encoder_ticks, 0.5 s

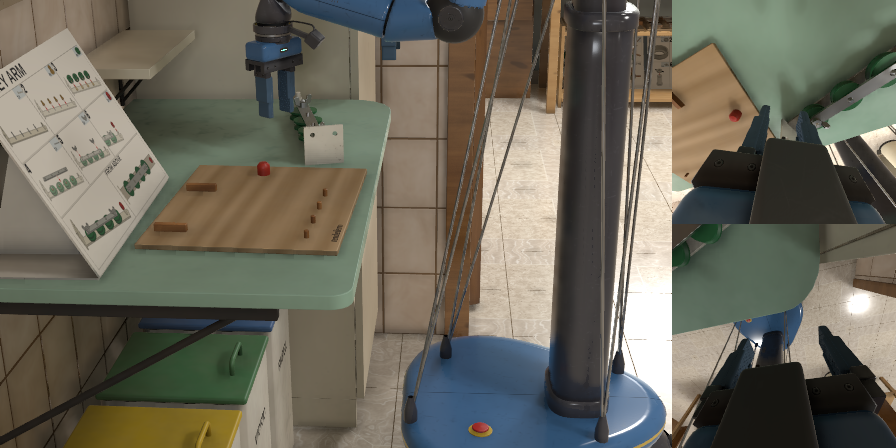R joints -11 -24 134 0 -110 14, 271 -177 131, 0 0 -100, -4 -100 0, 94. L joints -8 5 100 0 -105 -29, 462 158 97, 0 0 -100, -61 -79 0, 40. Torso joints 805. Base. Camera 176 1997 597, 9 -93 -36, -100 -9 -2
1919,1770,3570,2049,802,2203,94,1952,2107,3190,2050,850,1716,40,805,0,0,2048

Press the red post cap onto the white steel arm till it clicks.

1919,1770,3571,2049,802,2203,94,2128,2111,3141,2052,891,2097,37,805,0,0,2048
